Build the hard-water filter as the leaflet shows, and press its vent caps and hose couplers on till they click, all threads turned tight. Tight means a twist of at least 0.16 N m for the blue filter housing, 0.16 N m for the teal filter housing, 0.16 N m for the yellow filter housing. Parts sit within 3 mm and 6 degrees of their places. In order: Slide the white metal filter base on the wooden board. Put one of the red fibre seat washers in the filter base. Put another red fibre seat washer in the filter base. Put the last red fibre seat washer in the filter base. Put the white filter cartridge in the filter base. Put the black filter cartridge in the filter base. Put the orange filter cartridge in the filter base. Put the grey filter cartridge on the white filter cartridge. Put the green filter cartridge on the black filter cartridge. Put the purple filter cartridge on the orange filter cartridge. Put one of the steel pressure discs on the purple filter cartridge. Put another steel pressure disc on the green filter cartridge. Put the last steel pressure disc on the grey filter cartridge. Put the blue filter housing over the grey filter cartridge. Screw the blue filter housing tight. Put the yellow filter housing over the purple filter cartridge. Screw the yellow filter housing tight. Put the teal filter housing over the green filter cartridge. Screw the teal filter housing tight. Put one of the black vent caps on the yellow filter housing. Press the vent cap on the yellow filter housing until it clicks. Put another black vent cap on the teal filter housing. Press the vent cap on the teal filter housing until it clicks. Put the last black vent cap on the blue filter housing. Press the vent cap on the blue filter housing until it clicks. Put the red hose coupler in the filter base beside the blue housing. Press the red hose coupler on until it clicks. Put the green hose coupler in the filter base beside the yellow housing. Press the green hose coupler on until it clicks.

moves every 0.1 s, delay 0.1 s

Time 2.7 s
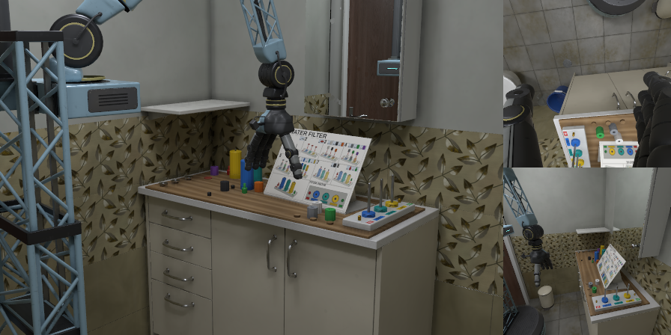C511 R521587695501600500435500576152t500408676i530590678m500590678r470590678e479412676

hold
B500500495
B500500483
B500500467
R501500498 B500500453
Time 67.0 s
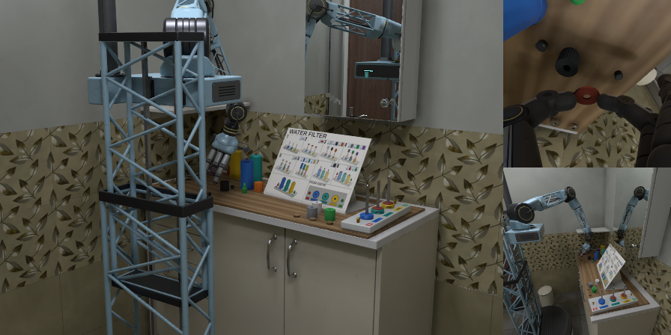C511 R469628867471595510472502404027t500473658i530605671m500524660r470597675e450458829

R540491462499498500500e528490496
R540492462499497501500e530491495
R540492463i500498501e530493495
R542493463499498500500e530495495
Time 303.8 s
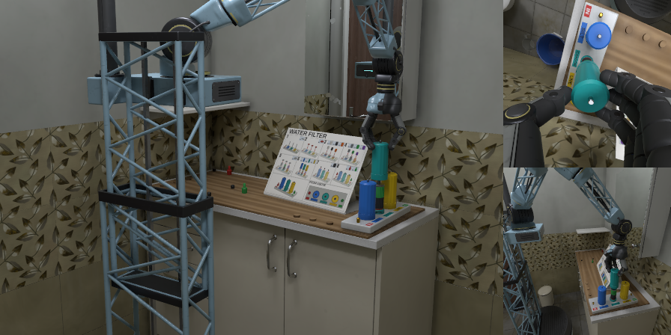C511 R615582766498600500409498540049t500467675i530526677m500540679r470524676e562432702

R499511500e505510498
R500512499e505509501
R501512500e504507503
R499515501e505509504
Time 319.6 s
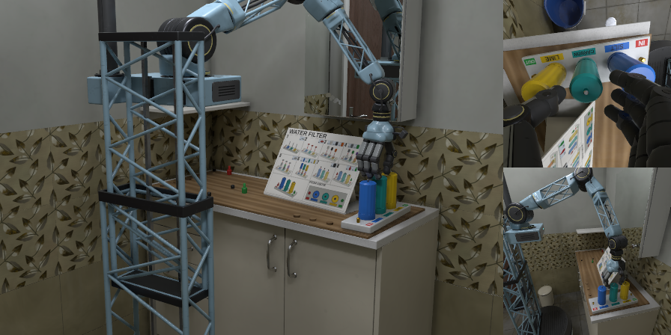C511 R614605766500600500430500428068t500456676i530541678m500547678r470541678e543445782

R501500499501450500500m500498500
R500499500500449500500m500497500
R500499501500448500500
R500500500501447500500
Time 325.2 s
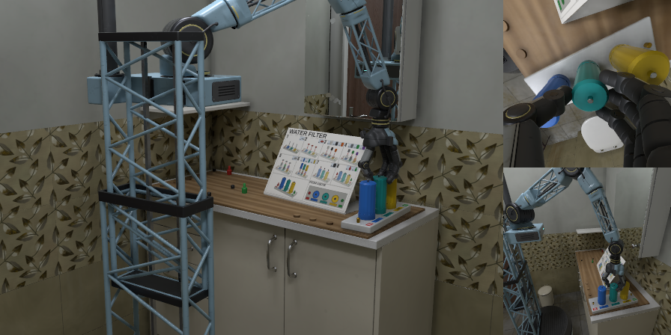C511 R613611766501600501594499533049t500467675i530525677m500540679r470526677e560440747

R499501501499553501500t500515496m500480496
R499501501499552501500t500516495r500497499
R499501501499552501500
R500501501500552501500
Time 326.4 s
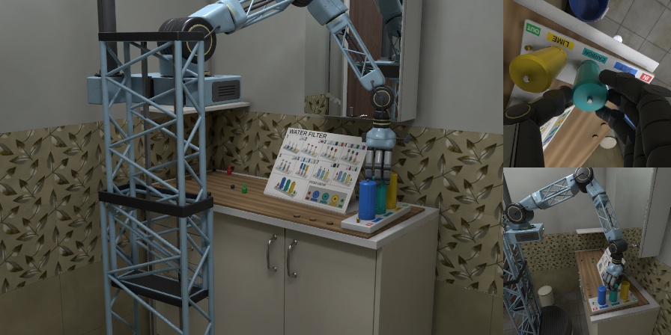C511 R615611767500600500461500408049t500467675i530525676m500539678r470525677e547449780

R500501499500537500500
R500501500500523500500
R500501500500509500500
hold
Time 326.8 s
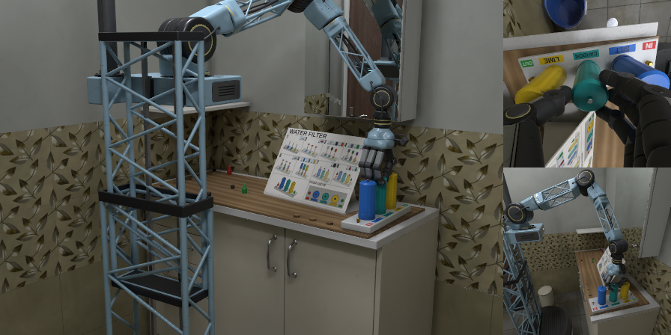C511 R615611767500600500425500434049t500467675i530525676m500539678r470525677e543453786

hold
R499500500t500511498m500487498r500499500
R499499500t500502500i500499500m500497500
R499498500t500499500i500501500m500501500r500501500
R499497500501498500500
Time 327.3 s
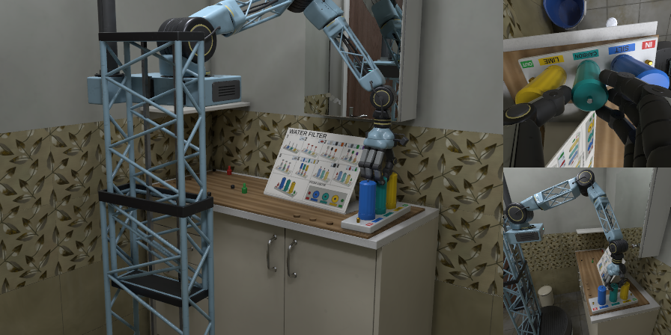C511 R615611767500600500425500434051t500466676i530525677m500540679r470526677e543453787

R499492499501488500500i500502500m500501500r500502500
R498487498500476500500t500500499m500501500
R498487497500470500500t500497499i500504500m500503500r500504500
R498490498500471500500t500492500i500511501m500507500r500511501
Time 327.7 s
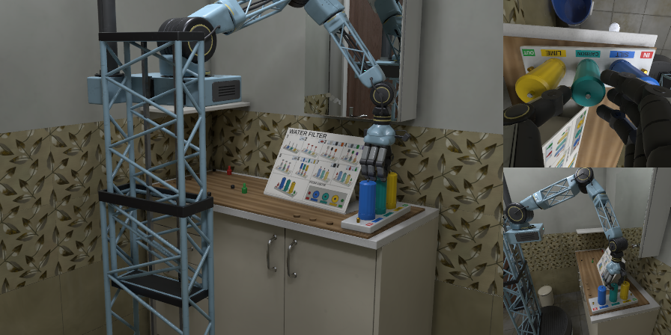C511 R614607767500600500442500419053t500465676i530527677m500541679r470527677e544449784

R499494498500482500500t500491500i500514501m500507499r500514501
Rm500504500
Rm500501499
Ri500503500m500498500r500503500
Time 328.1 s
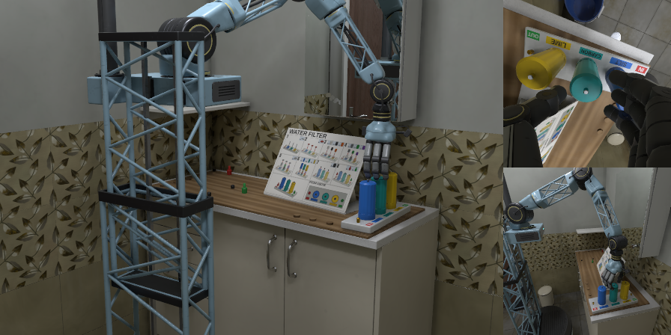C511 R614605766500600500461500408068t500456675i530540678m500548678r470540678e544444780

R500502500t500501501i500498501r500498501
R500508501t500505500i500494500m500495500r500494500
R501515502t500509500i500491500m500493500r500491500
R501516502t500511500i500495500m500490500r500495500
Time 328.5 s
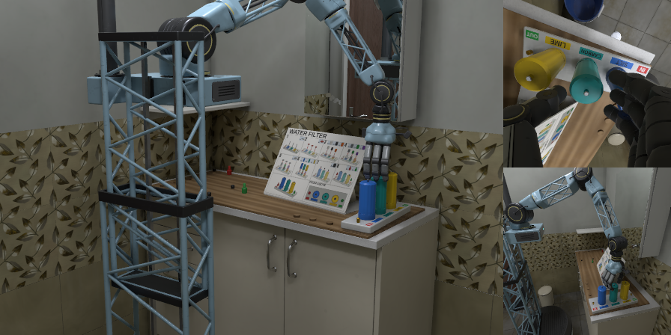C511 R614607766500600500461500408063t500458676i530538678m500544678r470538678e545445780

R501512501t500505500i500495500m500489500r500495500
R500506501t500502500i500499500m500499500r500499500
R500502501t500512497i500494499m500496499r500494499
Rt500524492i500489497m500490497r500489497
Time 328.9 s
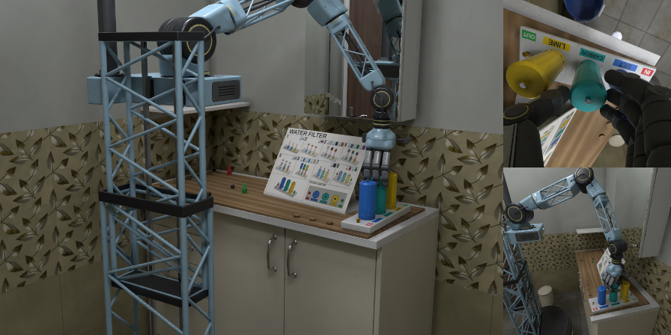C511 R614611767500600500461500408052t500463676i530533678m500539678r470533678e547449781

R500500501500501500500t500529489i500486496m500485496r500486496
R500500500500508500500t500526490m500483496
R500499499500517500500t500528490i500489497m500477495r500490497
R500499498500525500500i500490498r500490498
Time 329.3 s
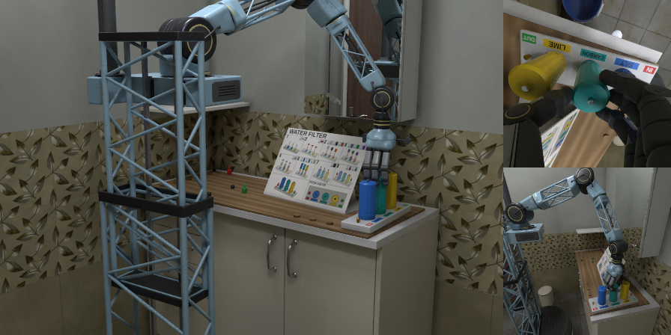C511 R615612768500600500454500411049t500468674i530525676m500540678r470525676e546450782

R500499498500530500500
R500499498500527500500
R500499498500521500500
R500500499500517500500t500526491i500492498m500478496r500491498
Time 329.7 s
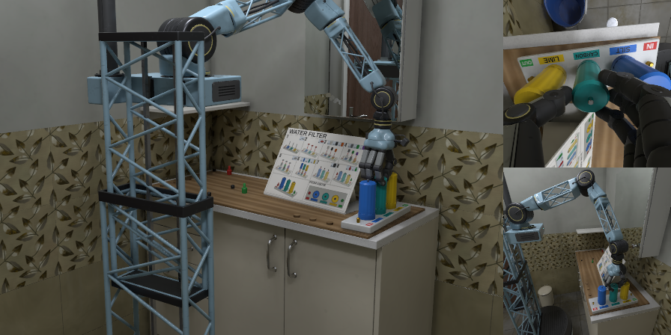C511 R615611767500600500424500435049t500468675i530524676m500540678r470524676e544453786

R500500499500516499500
R500499499500516499500t500524492i500493498m500479496r500492498
R500500498500516500500t500523493i500494498
R500500499500516500500t500522493m500480496r500493498
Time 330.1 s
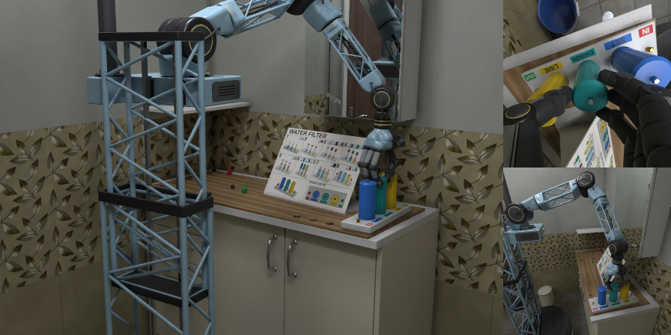C511 R615611767500600500411500454049t500468675i530524676m500540678r470525677e543455788

R500500499500516500500i500495498
R499500499500513499500t500521494i500495499m500481496r500494498
R499500499500508499500t500520494i500496499
R500500500500500500500
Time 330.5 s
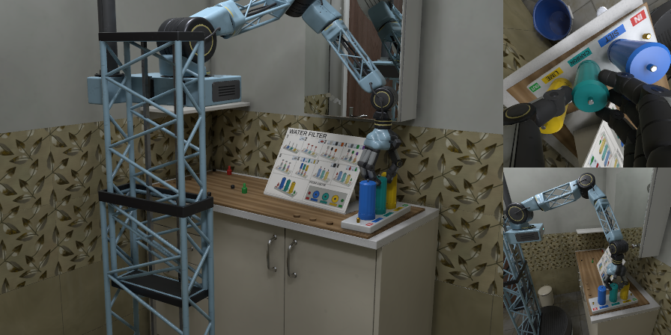C511 R615611767500600500404500471049t500468675i530524676m500540678r470525677e542456790

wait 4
Rt500519494m500482497
R500499500t500509498i500498500m500491499r500497500
Rt500499500i500501500m500499500r500500501
R500498500m500501500r500501500
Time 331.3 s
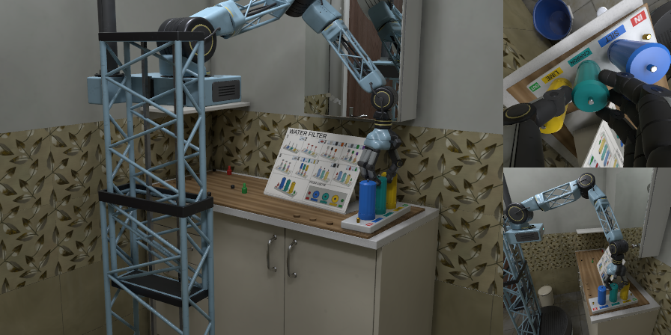C511 R615611767500600500405500470050t500467675i530524677m500541678r470525677e542456790

R500497500
R500498500t500500499i500501500m500501500r500501499
Rt500499500i500502500m500501500r500501500
Rt500495500i500507500m500505500r500506500
Rt500489500i500517500m500508499r500516500
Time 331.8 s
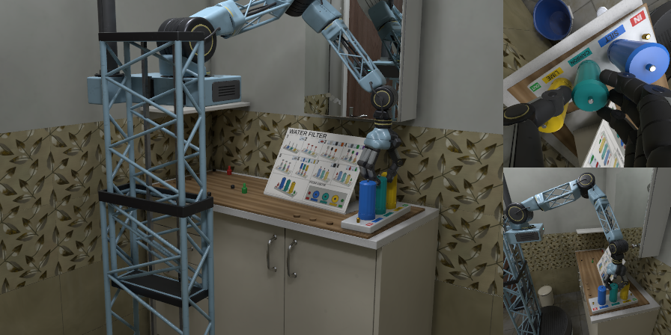C511 R615611767500600500404500470054t500465675i530526677m500543678r470527677e542456790

Ri500517501m500507500
Rt500494501i500510501m500503500r500509501
R499499499i500508501m500499500
R498493499i500508501
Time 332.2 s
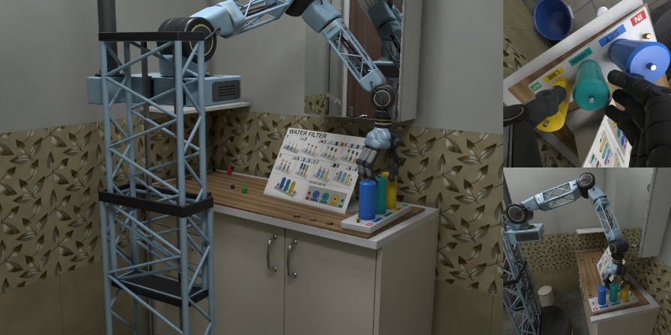C511 R616611767500600500404500470070t500456675i530538677m500550678r470542677e541456790

R498485499i500508501m500497500
R499482499i500507501m500497500
R500484499i500501500m500497500
R501491500i500498500m500497500
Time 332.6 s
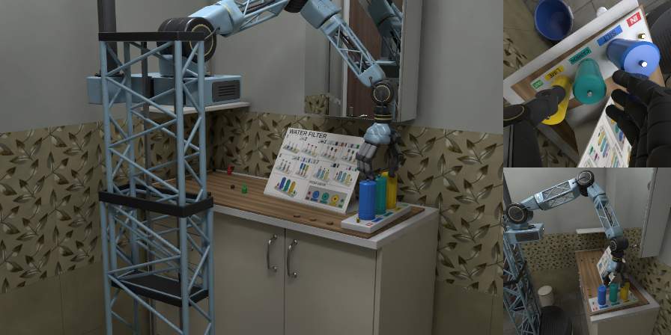C511 R615606767500600500404500471068t500455676i530545678m500547678r470542678e540452790

R500497500i500497500m500497500
Rm500497500
hold
Rm500499500r500501500
Rt500493502i500511502m500506502r500512502
Rt500477505i500534501m500522504r500535501
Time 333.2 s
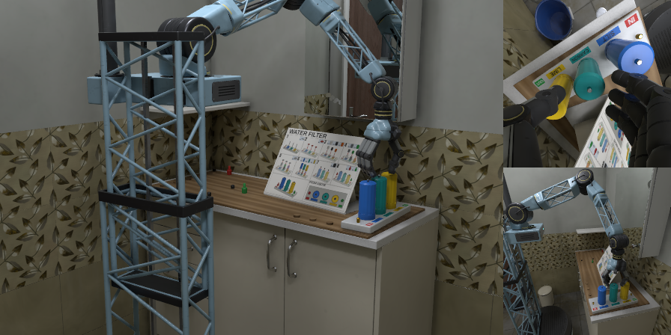C511 R615603767500600500404500470064t500455676i530543678m500543678r470543678e539450790

Rt500462503i500561490m500537502r500561491
Rt500461498i500564480m500539498r500563480
Ri500546479m500526496r500545478
Rt500485495i500523485r500523485
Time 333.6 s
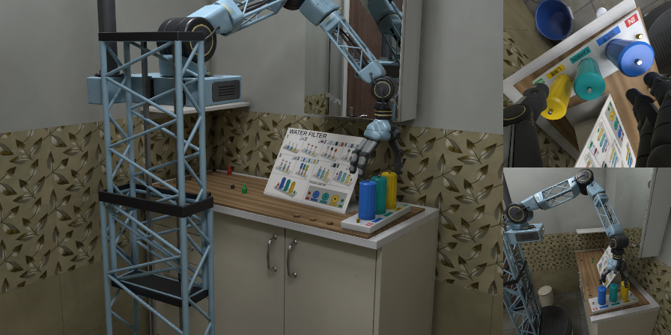C511 R615603767500600500404500470133t500422680i530601672m500579681r470601673e539450790

Ri500509493r500510492
Rr500504497
R499499501t500500499m500499499
R496494502500498500500t500504500m500495500
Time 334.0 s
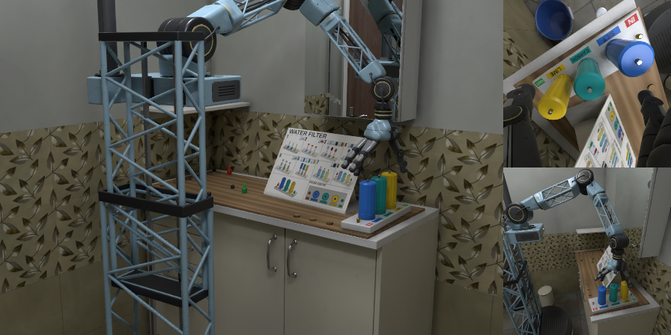C511 R615603767500600500404500470152t500408676i530624657m500590678r470624657e539450790

R491489504500496500500t500508500m500492500
R480489508500491500500t500510500m500491500
R470491512500486500500t500511500m500490500
R463495514499484500500t500509500m500490500
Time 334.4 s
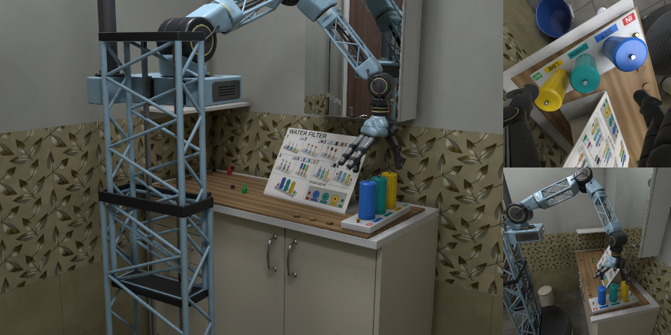C511 R611600769500600500407500464142t500416676i530625657m500581679r470624657e536445790

R462497515499483499500t500507500m500490500
R462499517500483500500t500506499m500490499
R463500518500483500500t500506499m500490499
R464503519499482500500t500507500m500489500
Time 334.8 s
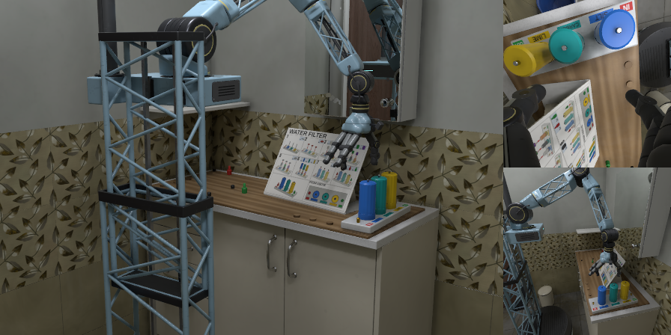C511 R595598775501600500418501442119t500426676i530625657m500569678r470624657e528436791

R465504521499482500500t500508500m500489500
R466506523500482500500t500508500m500489500
R468506525500483500500t500509500m500489500
R469507526500483500500t500509500m500489497
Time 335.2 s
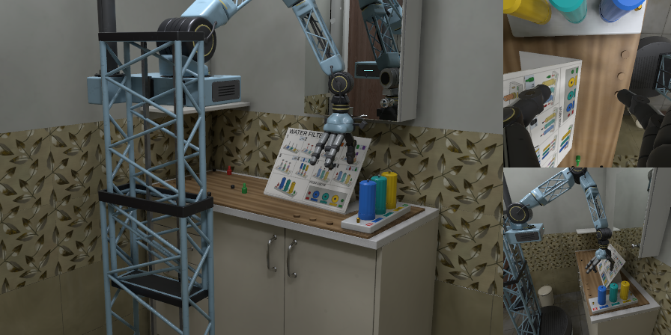C511 R580600784502600499437501423098t500434676i530625657m500555678r470624657e522431793

R469508527500482501500t500509500m500488491
R470508527500482500500t500509500m500489487
R470507526499482500500t500509500m500490486
R469507526500483500500t500509498m500491491
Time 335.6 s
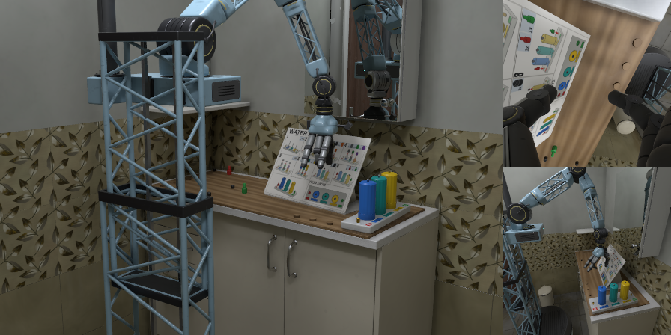C511 R568603795502600500459501409073t500444676i530625657m500539669r470624657e517430796

R469508527500483500500t500510493m500490495
R470508526500482500500t500511488m500492498
R470508527500482500500t500511485
R469508527500482499500t500510488m500497500
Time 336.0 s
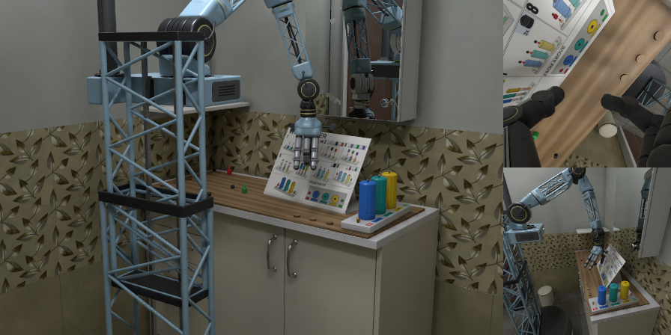C511 R554607807503600499484500401048t500456670i530625657m500528660r470624657e510430801

R469508527500483499500t500509493
R470507526500483500500t500507497
R470507526500482500500t500506500
R470508526501482500500t500495503m500497499
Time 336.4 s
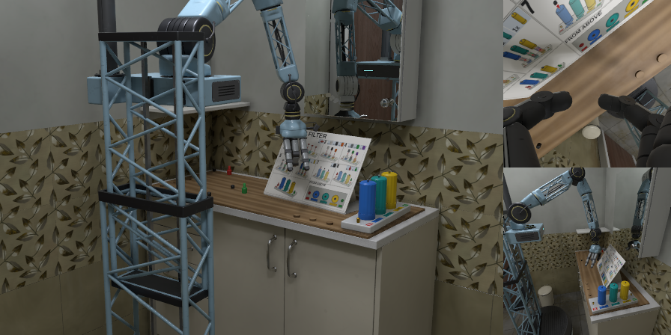C511 R541610818504600500510499401034t500468657i530625657m500525660r470624657e503432806

R469508527501482500500t500503501m500499500
R470507526500482500500m500501500
R469507526500483499500
R469508527500483499500m500501500
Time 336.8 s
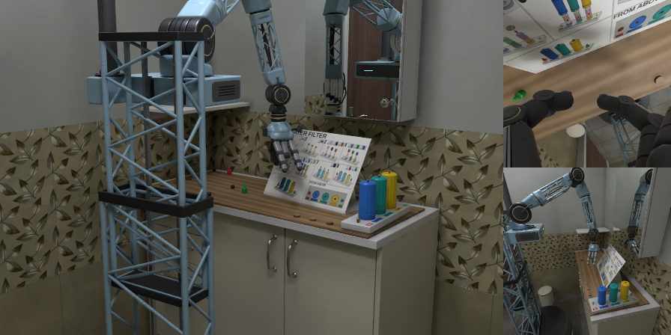C511 R529613829504600501536499407030t500470659i530625657m500524660r470624657e495434811

R470508527501482500500
R470508526501482500500
R470508526501482500500
R469508526500482500500
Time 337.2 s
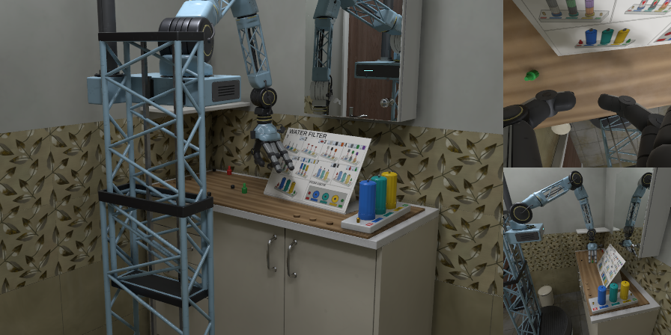C511 R516617841504600502559499420029t500473658i530625657m500525660r470624657e485438816

R469508526500483500500
R470507527501483499500
R470507526501482499500
R470508527501482500500
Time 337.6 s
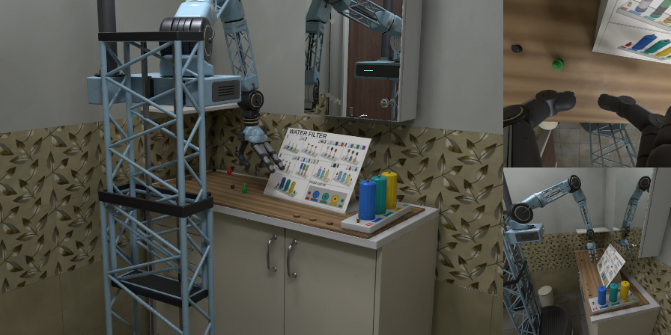C511 R502620852504600503578499438029t500473658i530625657m500525660r470624657e475442821

R471509527501482500500
R473510528501481500500
R475511529501481500500
R480514531501480500500
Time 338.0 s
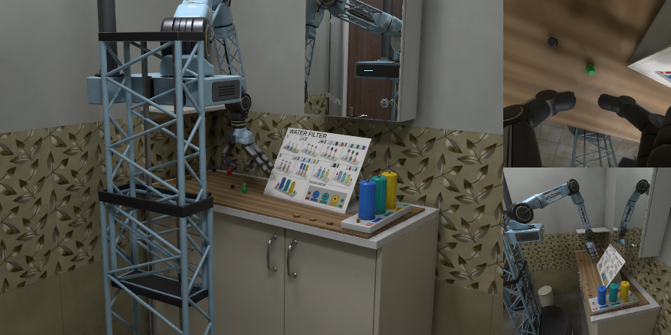C511 R490624864504600505592499462029t500473658i530625657m500525660r470624657e466447825

R487519532501479501500
R493522533501478501500
R497523532501479501500
R498522526501483501500
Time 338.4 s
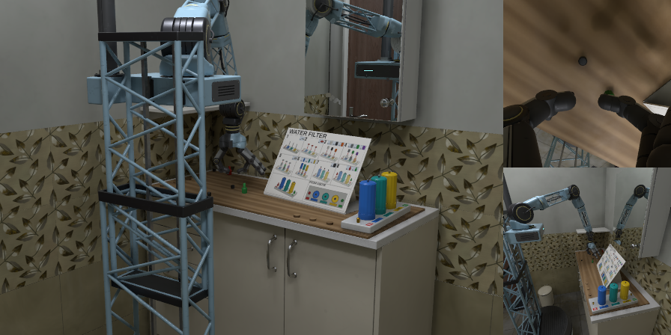C511 R483632878501600506600499492029t500473658i530625657m500525660r470624657e464457829

R499519519501489501500
R500511510501494500500
hold
hold
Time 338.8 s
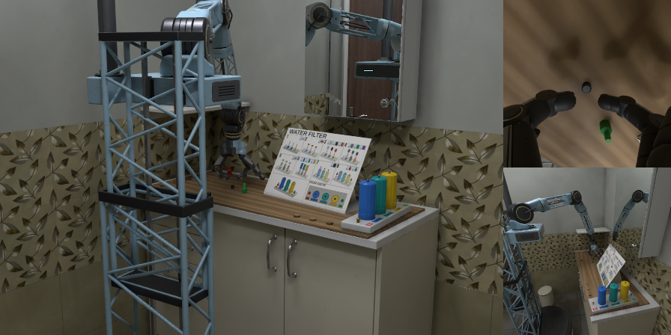C511 R483639886499600506599500511029t500473658i530625657m500525660r470624657e466468831

hold
hold
hold
R500509500
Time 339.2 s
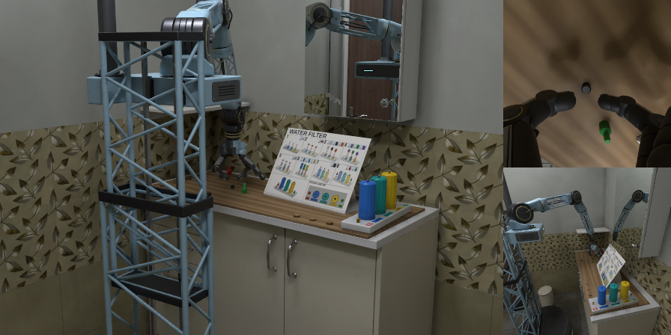C511 R483639886500600507599500511029t500473658i530625657m500525660r470624657e466467831

R500517500
R500520500
R500516501
R500512500
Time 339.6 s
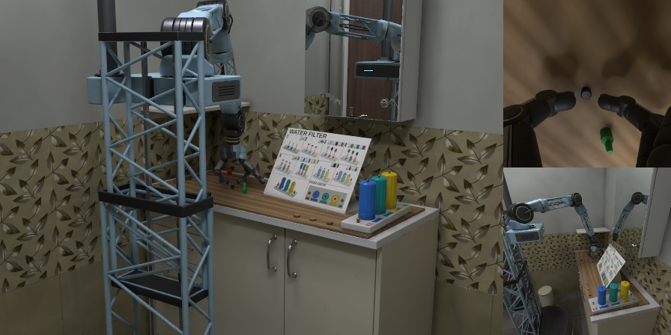C511 R483645887500600507599500511029t500473658i530625657m500525660r470624657e467472832

R501507501
R500504500
hold
hold
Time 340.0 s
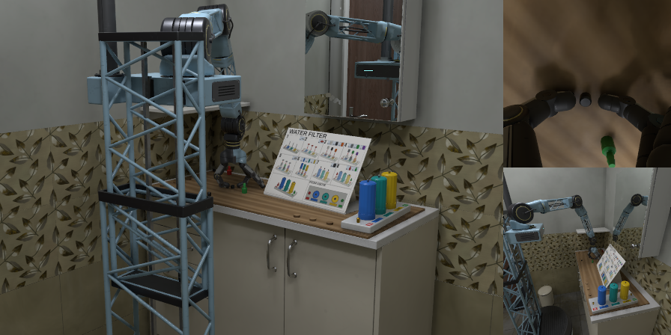C511 R483649887500600507599500511029t500473658i530625657m500525660r470624657e467476832

hold
R501500500t500501499m500499500
R501501500t500505499m500495500
Rt500508500m500492500
Rt500511500m500489500
